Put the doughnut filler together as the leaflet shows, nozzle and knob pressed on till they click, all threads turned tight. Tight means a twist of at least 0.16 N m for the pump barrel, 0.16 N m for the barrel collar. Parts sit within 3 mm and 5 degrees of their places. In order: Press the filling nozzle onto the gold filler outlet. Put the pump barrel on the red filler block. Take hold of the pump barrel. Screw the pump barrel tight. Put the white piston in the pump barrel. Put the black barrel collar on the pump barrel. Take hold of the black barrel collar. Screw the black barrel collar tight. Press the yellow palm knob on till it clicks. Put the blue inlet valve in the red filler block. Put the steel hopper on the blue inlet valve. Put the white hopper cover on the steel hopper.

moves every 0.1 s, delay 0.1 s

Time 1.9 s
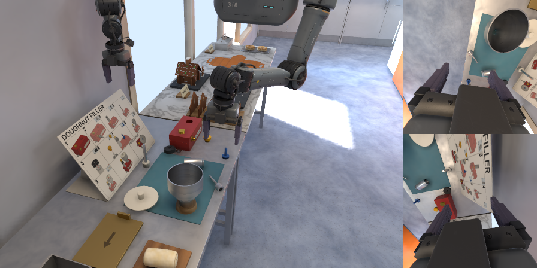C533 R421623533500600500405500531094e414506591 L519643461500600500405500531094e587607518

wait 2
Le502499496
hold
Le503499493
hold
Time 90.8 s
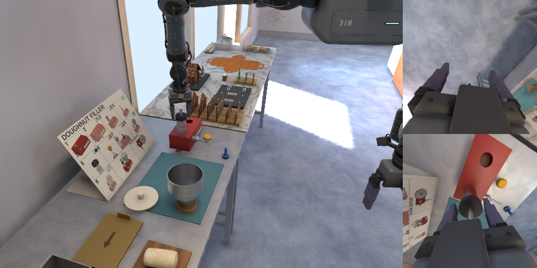C533 R479669546500600501588500548062e481537503 L620643385500600500400500505094e672606455

R500500500500449500487
R500501500500468500500
hold
R500501500
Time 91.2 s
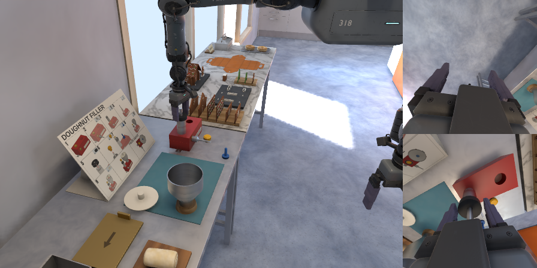C533 R479669546500600500555500584054e481537504 L620643385500600500400500505094e672606455

R501501501500500500500
hold
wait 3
R501501500500524500500
R501501501500547500500
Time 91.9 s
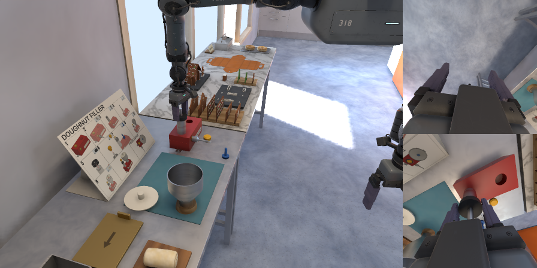C533 R479669546500600500566500575053e481537504 L620643385500600500400500505094e672606455

R501501500500554500500
R500501500500555500500
R500501500500556500500
R499500500500555501500
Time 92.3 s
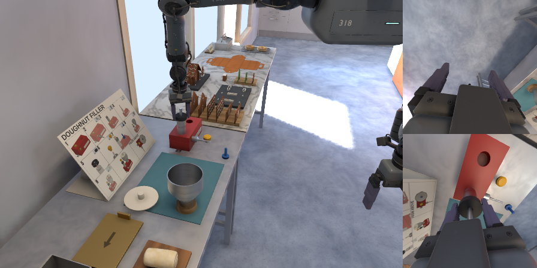C533 R480669546500600500600500502053e481537504 L620643385500600500400500505094e672606455

R499500499500555501500
R498500499500555500500
R498500500500555501500
R497500500501555501500
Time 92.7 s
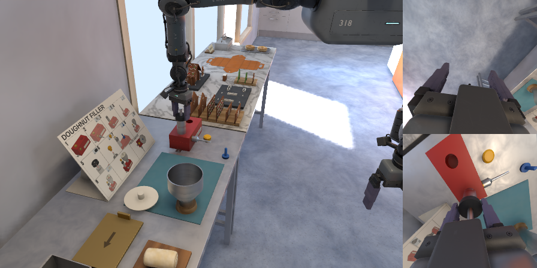C533 R480669546500600500568500427053e481537504 L620643385500600500400500505094e672606455

R497500500501555501500
R496500501500554501500
R496500501501554501500
R496500502501555501500
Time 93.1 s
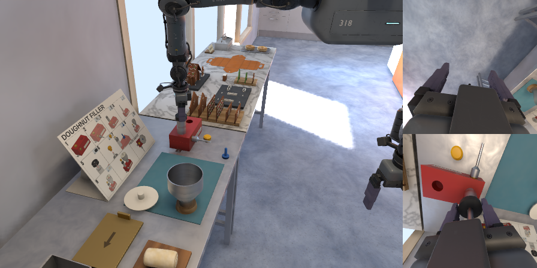C533 R480669545501600500492500400053e481537504 L620643384500600500400500505094e672606455

R496500502501555501500
R496500503501555501500
R496500503501555501500
R496500504502555501500
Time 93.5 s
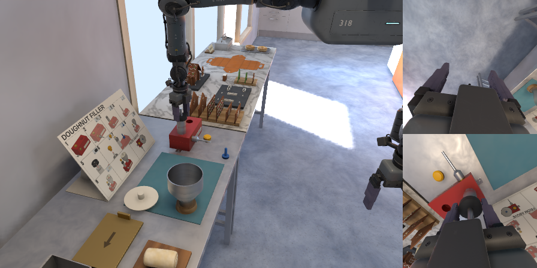C533 R480669545501600499421500439053e481537504 L620643384500600500400500505094e672606455

R497500504502555500500
R497499504501555500500
R498499505501555500500
R498499505502555500500
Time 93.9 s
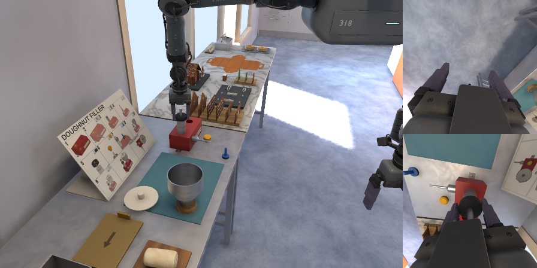C533 R480670545500600499402500518053e481537504 L620643384500600500400500505094e672606455

R499499505502555500500
R499499504501555500500
R499499502500556500500
R498499501500553500500
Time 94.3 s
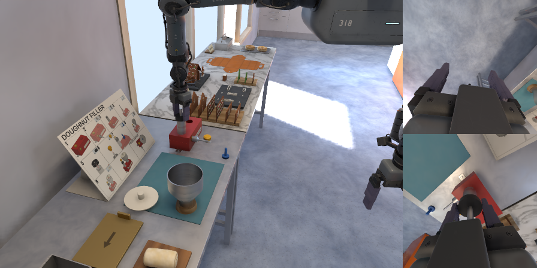C533 R480670545500600500446500584054e481537504 L620643385500600500400500505094e672606455

R498499502501533500500
R497499501501512501500
R498499502
hold
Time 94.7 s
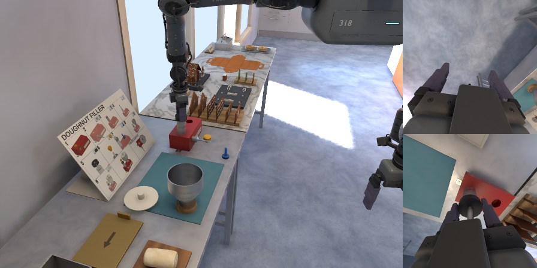C533 R480670545500600500472500596053e481537504 L620643385500600500400500505094e672606455

R498499502500501500512
hold
hold
hold
hold
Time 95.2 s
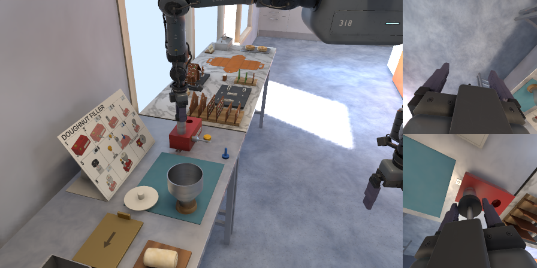C533 R479669546500600500473500596066e481537504 L620643385500600500400500505094e672606455

hold
hold
hold
R501492500
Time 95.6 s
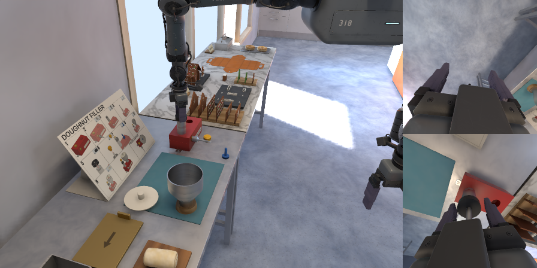C533 R479669546500600500473500596066e481537504 L620643385500600500400500505094e672606455

R503484501
R513481504
R527487507500501500492
R539504510500502500500
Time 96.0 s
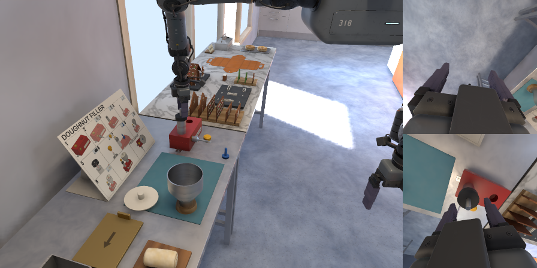C533 R485663547500600500474500596066e481534501 L620643385500600500400500505094e672606455

R546522512500502500500
R546535512500502500500
R540542511500503500500
R528546507
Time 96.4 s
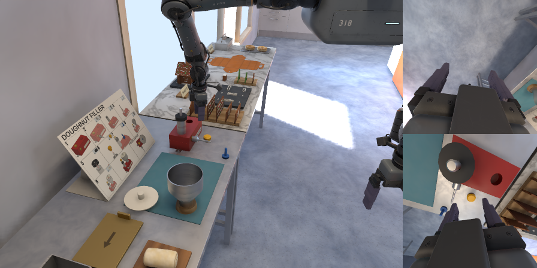C533 R504676553500600500477500597058e484546513 L620643385500600500400500505094e672606455

R518545505500502500500e515536520
R509535502
R503523500
R499510501
